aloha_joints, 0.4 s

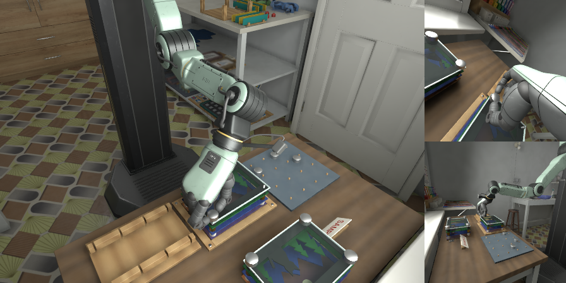R joints 5 35 62 -35 -84 72, 734 -165 790, 0 0 -100, 23 -97 0, 13, tips 22 34 128, 24 79 130, 8 53 84, -13 51 74. Torso joints 614. Base. Camera 1057 -388 1304, -65 45 -61, 57 82 1
[0.082, 0.610, 1.075, -0.610, -1.473, 1.250, 0.12, 0.022, 0.034, 0.128, 0.024, 0.079, 0.130, 0.008, 0.053, 0.084, -0.013, 0.051, 0.074, 0.614, 0.000, 0.000, 0.000]

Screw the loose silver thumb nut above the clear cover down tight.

[0.082, 0.611, 1.074, -0.611, -1.473, 1.251, 0.05, 0.007, 0.038, 0.128, 0.039, 0.073, 0.130, 0.008, 0.053, 0.083, -0.013, 0.051, 0.073, 0.614, 0.000, 0.000, 0.000]
